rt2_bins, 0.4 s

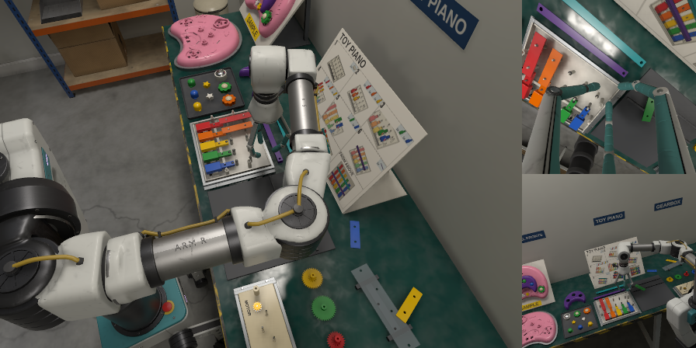R 552 74 69, -3 7 -100, -7 -100 -7, 41, tips 0 -27 200, 23 14 199, -23 13 200. Base. Camera 304 -490 812, 22 54 -82, 90 -44 -5

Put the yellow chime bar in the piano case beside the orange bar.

0 145 43 127 130 133 145 196 128 128 128 128 128 128 128 128 128 128 128 128
